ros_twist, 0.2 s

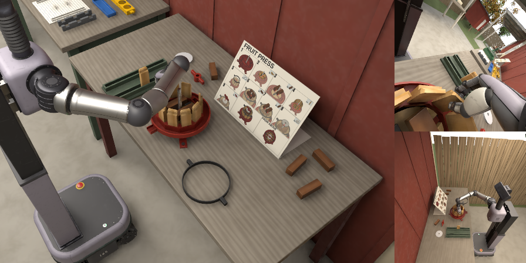R 487 -138 145, 0 -1 -100, -20 98 -1, 11, tips 13 25 105, 21 47 106, 5 49 105, -8 36 47. Base. Camera -82 -1151 1245, 38 52 -77, 81 -59 0

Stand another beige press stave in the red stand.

twist: {linear: {x: -0.001, y: -0.004, z: -0.014}, angular: {x: 0.00, y: 0.00, z: 0.00}}
gripper: {position: 0.000}
thumb: {thumb_x: 0.000, thumb_y: 0.000, thumb_z: 0.000}
index: {index_x: 0.000, index_y: 0.000, index_z: 0.000}
middle: {middle_x: 0.000, middle_y: 0.000, middle_z: 0.000}
ring: {ring_x: 0.000, ring_y: 0.000, ring_z: 0.000}
cmd_vel: {linear: {x: 0.000, y: 0.000}, angular: {z: 0.00}}
